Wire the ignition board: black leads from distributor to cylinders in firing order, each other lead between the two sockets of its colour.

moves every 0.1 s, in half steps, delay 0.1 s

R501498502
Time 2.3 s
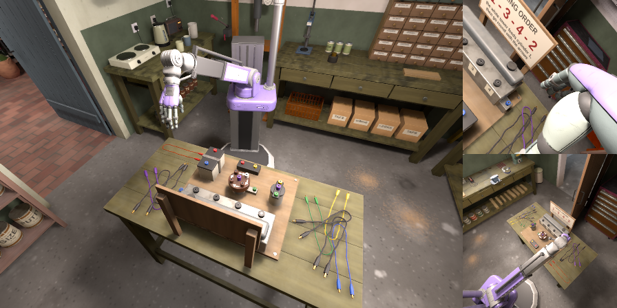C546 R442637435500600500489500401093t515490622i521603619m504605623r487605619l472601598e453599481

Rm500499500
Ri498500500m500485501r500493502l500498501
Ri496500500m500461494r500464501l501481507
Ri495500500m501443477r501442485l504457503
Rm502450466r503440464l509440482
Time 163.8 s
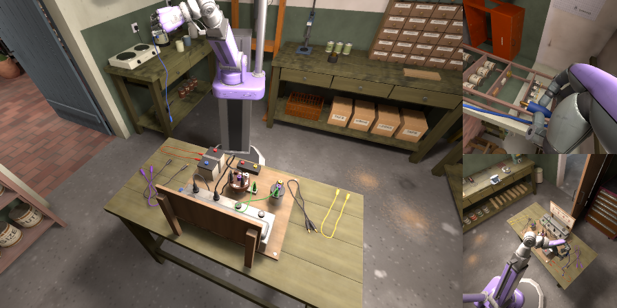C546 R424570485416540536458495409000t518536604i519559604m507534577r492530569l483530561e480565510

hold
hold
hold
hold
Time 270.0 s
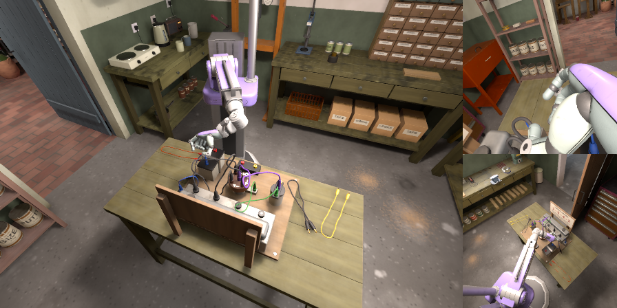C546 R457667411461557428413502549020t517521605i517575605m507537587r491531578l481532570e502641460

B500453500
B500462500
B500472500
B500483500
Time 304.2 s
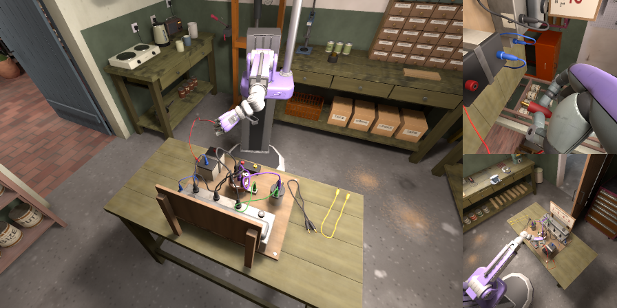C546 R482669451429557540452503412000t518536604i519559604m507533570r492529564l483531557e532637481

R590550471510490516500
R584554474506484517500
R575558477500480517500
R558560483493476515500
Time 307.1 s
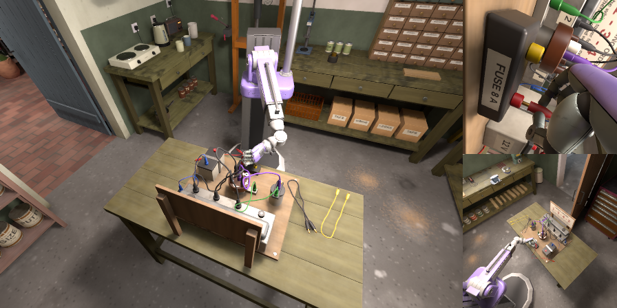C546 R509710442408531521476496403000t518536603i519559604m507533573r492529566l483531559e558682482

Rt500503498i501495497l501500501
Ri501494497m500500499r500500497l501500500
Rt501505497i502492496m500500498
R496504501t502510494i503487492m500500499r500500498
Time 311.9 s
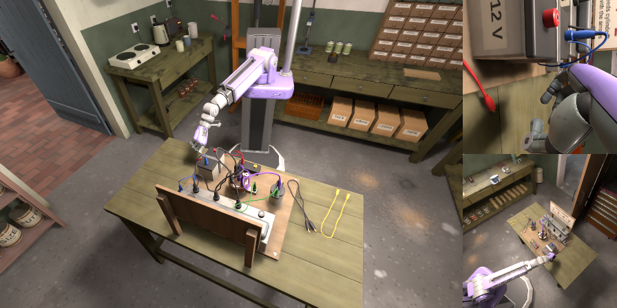C546 R446710459439579494515504401009t517528604i518567605m506536587r491532578l481532571e485662508

R496558501t500500499i500499500m500500501
R501530502500500500500t500501501i500501501
R503508501
hold
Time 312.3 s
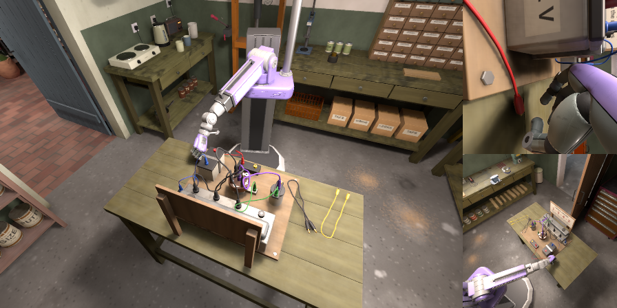C546 R445723459440580490517500401007t517529603i518566605m506536587r491531578l482532570e483673509

hold
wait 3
R502500499
hold
hold
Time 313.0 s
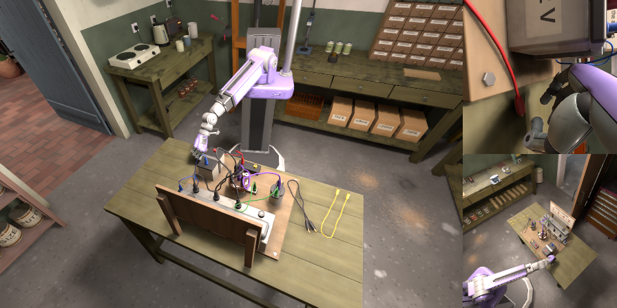C546 R445723459440580490517500401007t517529604i518566605m506536587r491531578l482532570e483673509

hold
R505512509500498500500
R512524515500496500500
R509532512
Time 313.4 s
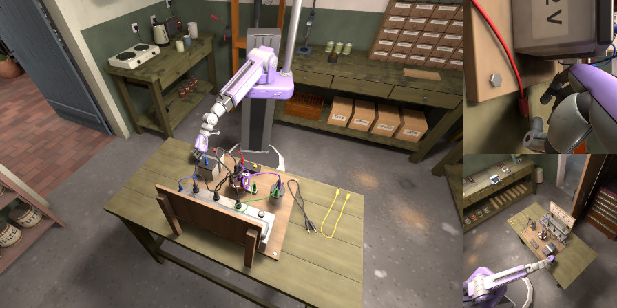C546 R446725460441580489518500402007t517529604i518566605m506536587r491531578l482532570e483674510

R505534507500498500500
R501520504
R501506502
hold
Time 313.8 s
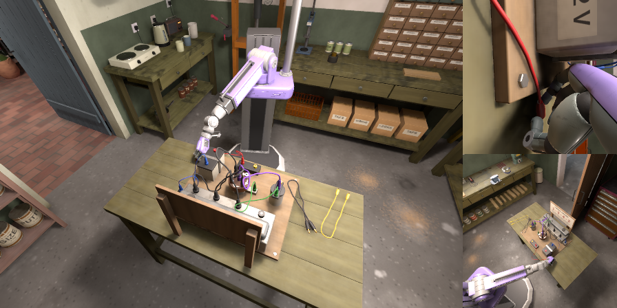C546 R447731461441580488519500402007t517529604i518566605m506536587r491531578l482532570e484679511

Rt500502499i500498499
Rt501505500i501495499
hold
Rt500503500i501495499
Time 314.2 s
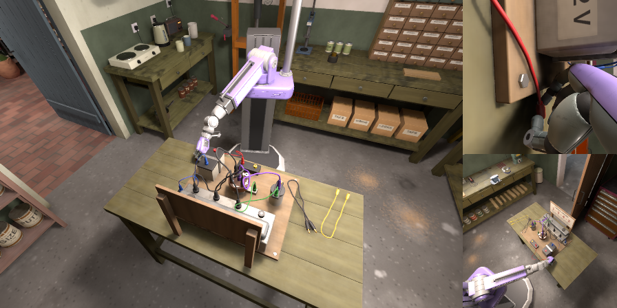C546 R447731461441580488519500402002t518532604i518563605m506536587r491531578l482532570e484679511

Rt500502500i501495499
hold
Rt500498499i500499500m500500499
Rt500501498i500498499m500500498r500500498l501500499
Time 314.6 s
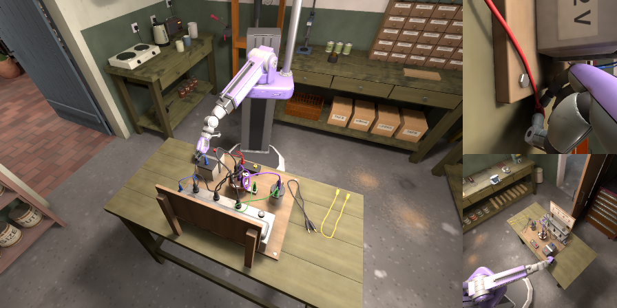C546 R447731461441580488519500402000t518534605i519560604m506536587r491531578l482532570e484679511

Rt501504497i501496497m500498496r500499496l502499496
Rt501505497i501495497m500498496
R500496500t500503499i501496498m500498496r500499496l502499496
R500484500t500503499i501496498m500498496r500499496l502499496
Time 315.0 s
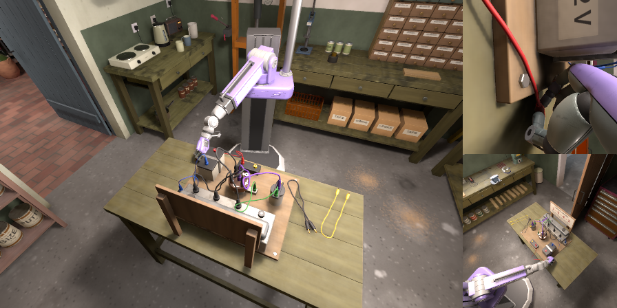C546 R447731461441580488519500402000t518535603i519559603m507534583r491530575l483531567e484679511

R501470502t499501499i500498499m500499496r500499496l501499496
R501462502t499499500i500499500m500499496r500499496l501500497
R500464500i500499499m500499496r500499496
R500478500i501496499m500500497r500500496l500501499
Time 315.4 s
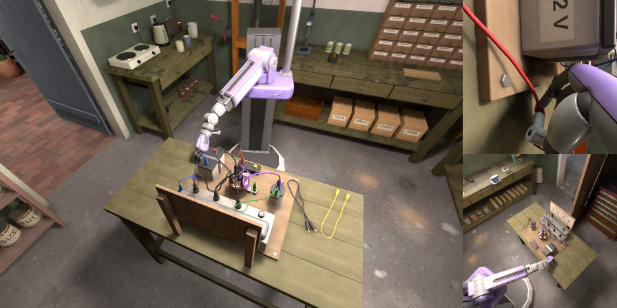C546 R447725461441580488520500402000t518535603i519560604m507533578r491529571l483530562e484675512

Rt500502499l500501500
hold
Rt500503499i500497498
Rm500500501l501500502
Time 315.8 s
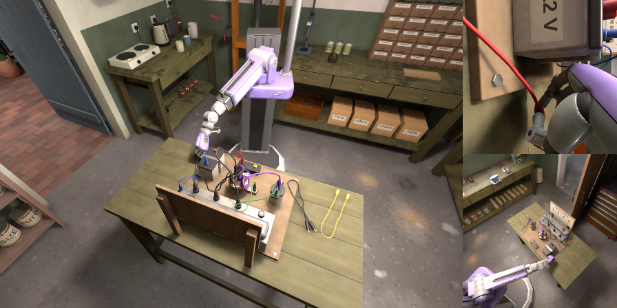C546 R447723461441580488520500402000t518535604i519559604m507533576r492529569l483531561e484673512

R501496502499500498500
R501480502499500496500
R502464499497502492500
R506458498498508482500
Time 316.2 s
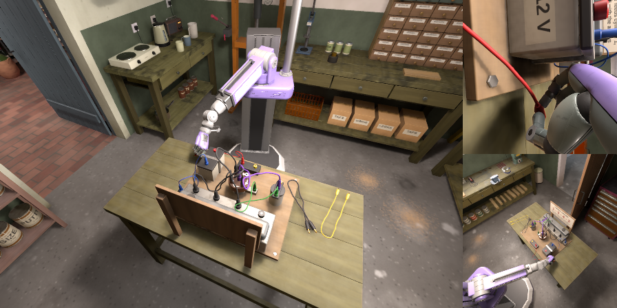C546 R448720461442581488519499402000t518535604i519559604m507533576r492529569l483531561e484671512

R509460497496512472500
R509462497496512465500
R511462496495512463500
R513464495498514465500
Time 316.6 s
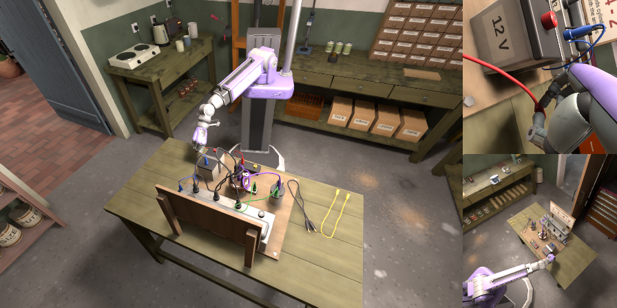C546 R450712460460591490510493401000t518536604i519559604m507533577r492529569l483531561e481663511

R513466495498514467500
R514468493500514464500
R517468494500514464500
R517468494500512466500
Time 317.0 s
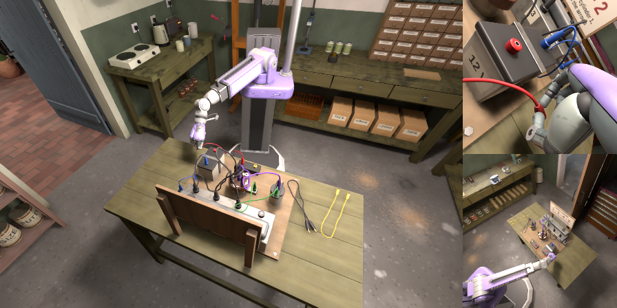C546 R454705459484598492497491400000t518536604i519559604m507533577r492529569l483531561e477655509

R519470493502512465500
R520470491502514465500
R522468490500516464500
R524466489500516464500
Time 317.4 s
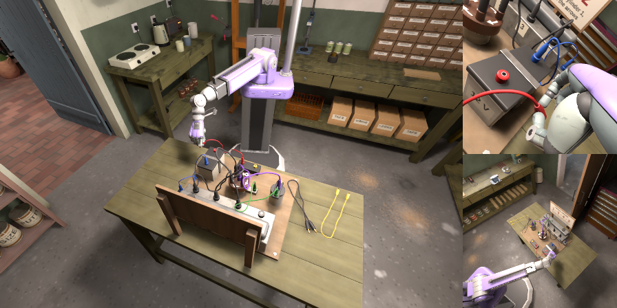C546 R459699457510599493485495401000t518535604i519559604m507533577r492529569l483531561e473649507

R526464490500516466500
R527464488498516467500t501502499i501496498
R527464488498516467500m500500499l500500501
R525464487500516466500r500500498
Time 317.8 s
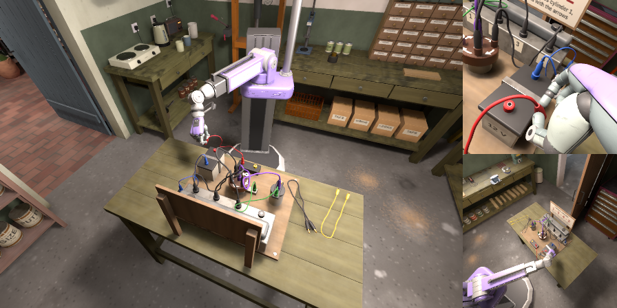C546 R466691455533594490472500404000t518535604i519559604m507533577r492529569l483531561e471645505

R525466487500514466500t500503498i501495497m500500498r500500497l501500500
R523472487500514466500t500504498i501494497m500500497r500500496l501500498
R519480489500514464500t500505497m500500496
R514490491500512464500i501493496r500500496l501500498
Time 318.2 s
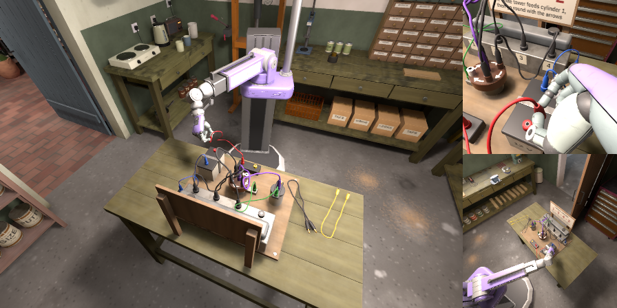C546 R472684451555582485463509408000t518535604i519558604m507533574r492529567l483530560e470642504

R512504491501508468500i501494496m500500497r500500496
R512524491501506478500t501502499i501496498m500500499
R512536493501502491500i501497499m500500502r500500499l501501502
R509526497m500500504r499500501l500501503
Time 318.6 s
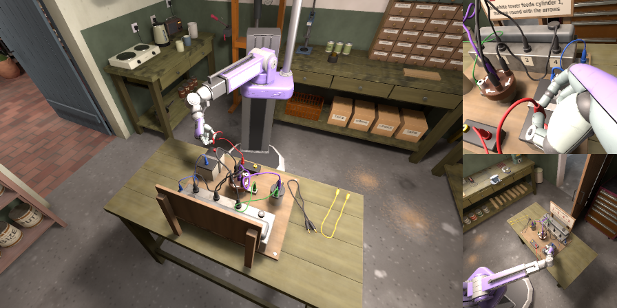C546 R475686449569570482460517410000t518536604i519559604m507533571r492529565l483530557e467647503

R504508501500500500500m500500504r499500502l500500504
Ri500496497
R501498502
R500500500
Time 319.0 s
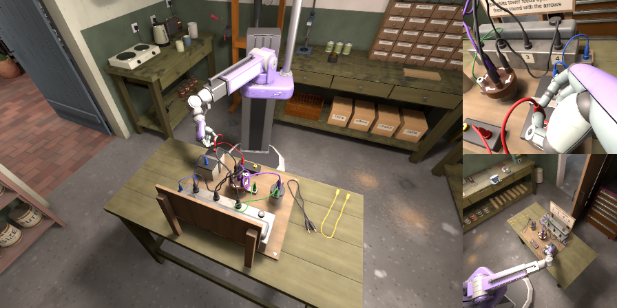C546 R476689449570570482460517410000t518535604i519559604m507533575r492529568l482530560e468650502

R501508502501500497500
R501514504503500497500
R499518503503500497500
R498518501
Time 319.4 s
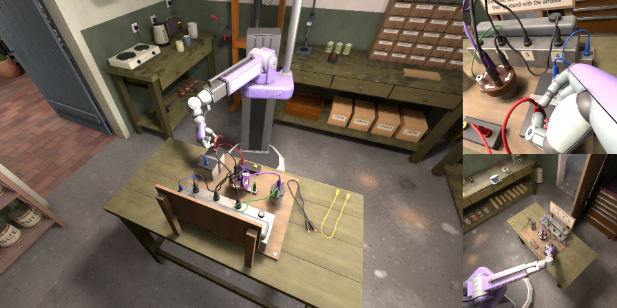C546 R476691449571569483460519410000t518535605i519559604m507533575r492529568l482530561e467651502

R501516502
R501512502
R500508500
R500506500
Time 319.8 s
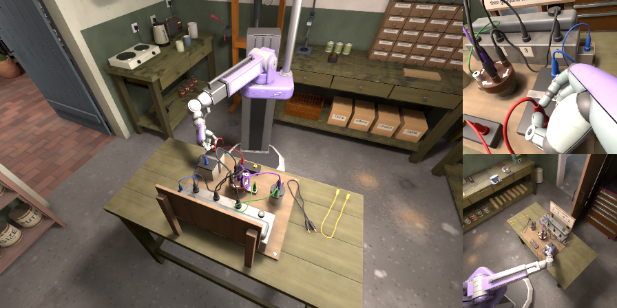C546 R476694449571568484460520410000t519535604i519559604m507533575r492529568l482530561e467654502

Rt499502498i500497499m500500501l501501502
Rt499503498i501496499l501501501
Rt499504497i501496498m500500498r500500497l501500500
Ri501495497m500500497l501500498
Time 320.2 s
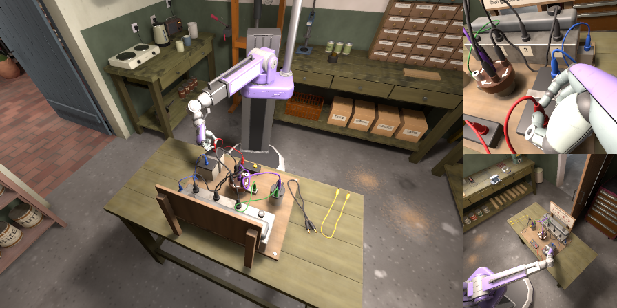C546 R476695449571568483460520410000t519536604i519559604m507533576r492529568l483531561e467655502

R501502502t499506496i501493496m500500497r500500496
R501506502t500511493i502488493m500500499l501500500
R503508501t501515491i503485491m500500499l501500500
R503512501i503485490m500500498r500500497l501500500
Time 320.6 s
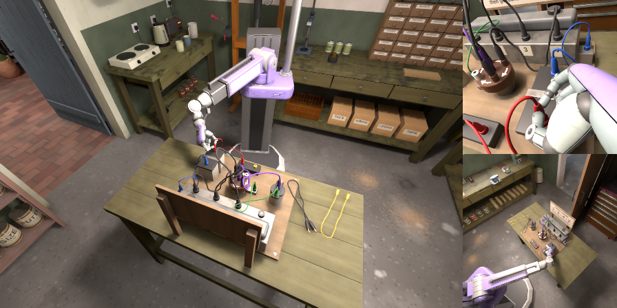C546 R476695449571568483460520410000t519536604i520558603m507533573r492529566l483531558e467655502

R502514499t501516490i502485490l501500499
R503516501m500500498
R503518501
R504520501
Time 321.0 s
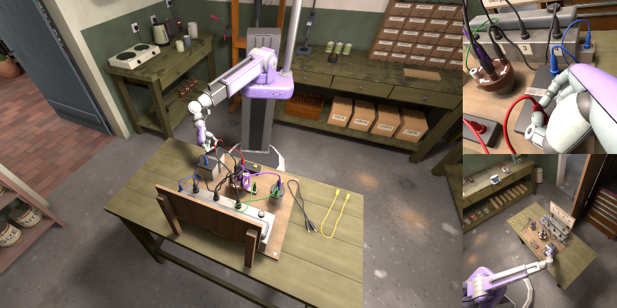C546 R476697449571568483460519410000t519536604i519558603m507533571r492529564l483531557e467656502

R504518501
hold
hold
hold
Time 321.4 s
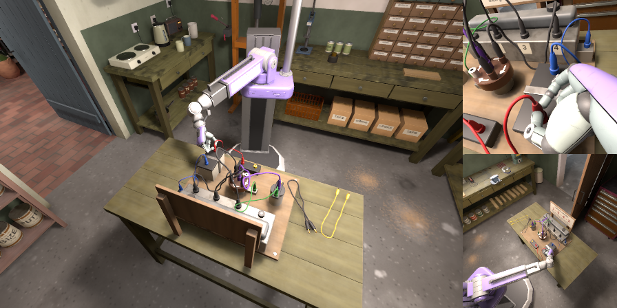C546 R476698449571568483460519410000t520536604i519557602m507533570r492529564l483531557e467657502

hold
hold
R504504499
R502496499t499513493i502489494
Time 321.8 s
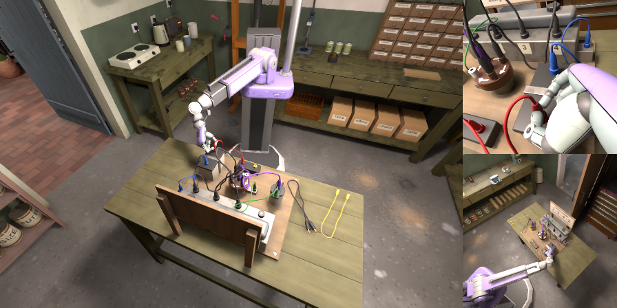C546 R476698449571568483460519410000t520536604i519557602m507533570r492529564l483531557e467657502

R502494499t500504498i501496498r500500499
Rt501499499i500500499r500500501l500500501
Rt501499499i499501499r499500500l499500500
Rt501499500r500500499l501500500
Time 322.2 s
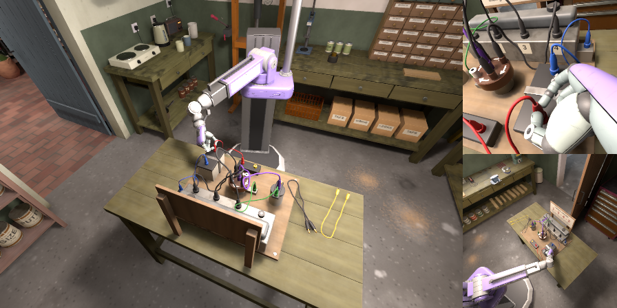C546 R476697449571568483460520410000t520535604i519559603m507533570r492529565l483530557e467657502

Rt501499500i500501500r500500499l501500500
Rt500497499i499502500
Rt500493501i499507502m500500504r500500503l500500503
Rt498493501m500501505r500499505l500501508
Rt498497500m499502511r499501509l500500506
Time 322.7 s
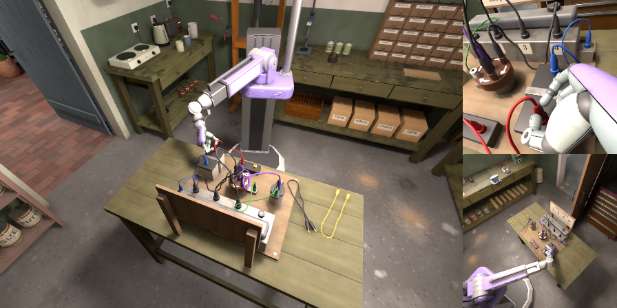C546 R476697449571568483460520410004t520529604i518564604m507533572r492529566l483530558e467656502

R499498503t498500499m500501506l500501509
R484490510t499498499i499504501l500501506
R471476513501502502500t499494501i499507501m500501503r500501503l500501505
R486456503506508504500t499493501i499508500r500501502
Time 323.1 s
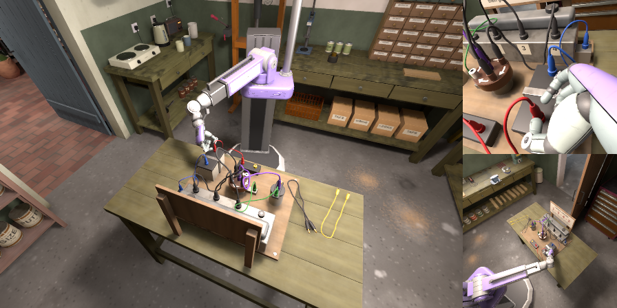C546 R474696450571568483460520410010t518526604i518568605m507534580r492530575l482531567e466656502

R515442488514512510500m500501503r500501502
R552444474516516515500m500502505l500501502
R579454465516518520500
R593466462515518522500
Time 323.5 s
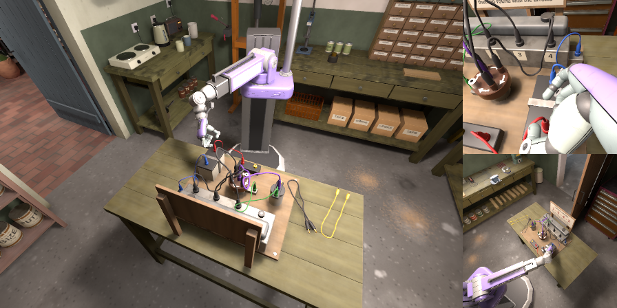C546 R482684446561578484448524418020t517521605i517575605m507536586r492531578l482532570e479640498

R595478463513518523500
R599492468513520523500
R603506473512520521500
R599522479512520521500
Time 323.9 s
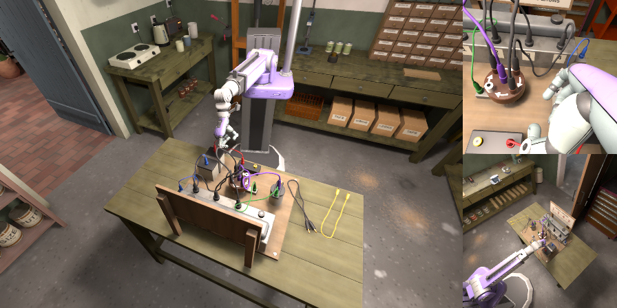C546 R500682439546587485434522428020t517521605i517575605m507537587r492531578l482532570e500635493

R594534485512522521500
R593536487509522518500
R589532487506520517500
R572524488505516513500
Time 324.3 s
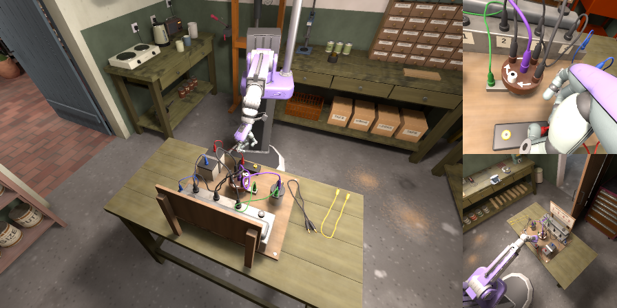C546 R521689435530594486421516441020t517521605i517575605m507537587r492531578l482532570e527638487

R550516492502512510500
R525508497
R506502500
hold
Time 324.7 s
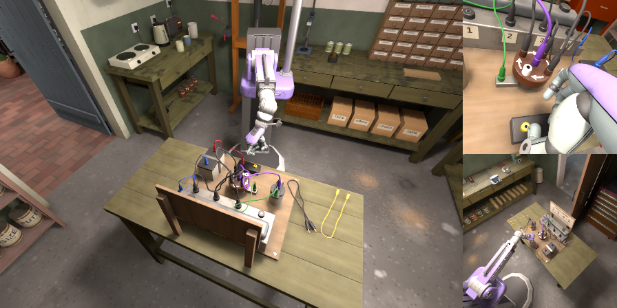C546 R530692433523596485416511448020t517521605i517575605m507537587r492531578l482532570e541642484

hold
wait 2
R497498503
hold
hold
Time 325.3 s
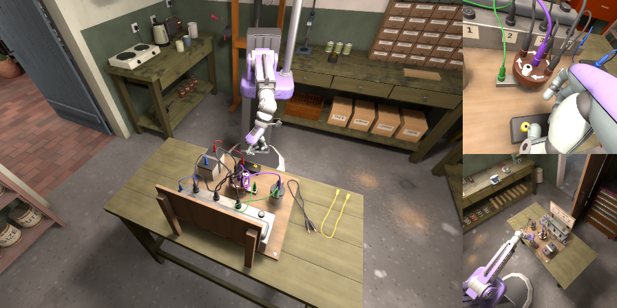C546 R530692434523596485416512447020t517521605i517575605m507537587r492531578l482532570e541642484

hold
B501502500
B505510500
B510521500
B515531501
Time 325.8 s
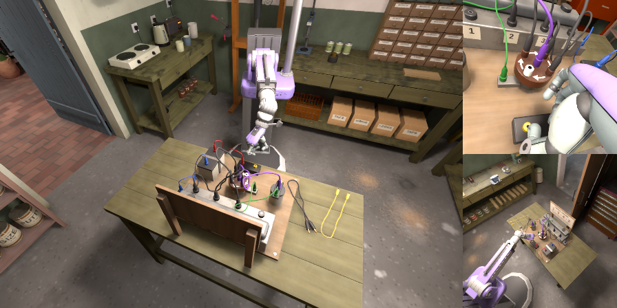C546 R532692432523596485416512447020t517521605i517575605m507537587r492531578l482532570e543641483

B518539501
B522547501
B525552500
B527556501
